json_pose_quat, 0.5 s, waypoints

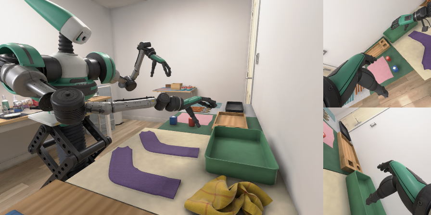R 686 169 143, 64 28 -72, 35 72 60, 96, tips 15 -12 123, 21 106 124, 4 106 125, -13 107 122, -28 104 102. L 349 413 321, 1 -1 -100, -100 1 -1, 96, tips 15 12 123, 21 -106 124, 4 -106 125, -13 -107 122, -28 -104 102. Base. Camera 813 -562 352, -42 88 -22, 91 42 -4
{"right": {"position": [0.686, 0.169, 0.143], "rotation": [0.283, 0.277, 0.884, 0.248], "gripper": 0.096, "thumb": [0.015, -0.012, 0.123], "index": [0.021, 0.106, 0.124], "middle": [0.004, 0.106, 0.125], "ring": [-0.013, 0.107, 0.122], "little": [-0.028, 0.104, 0.102]}, "left": {"position": [0.349, 0.413, 0.321], "rotation": [0.001, -0.704, 0.710, -0.005], "gripper": 0.096, "thumb": [0.015, 0.012, 0.123], "index": [0.021, -0.106, 0.124], "middle": [0.004, -0.106, 0.125], "ring": [-0.013, -0.107, 0.122], "little": [-0.028, -0.104, 0.102]}, "base": [0.000, 0.000, 0.000]}

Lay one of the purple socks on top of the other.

{"right": {"position": [0.689, 0.111, 0.147], "rotation": [0.130, 0.506, 0.844, 0.125]}}
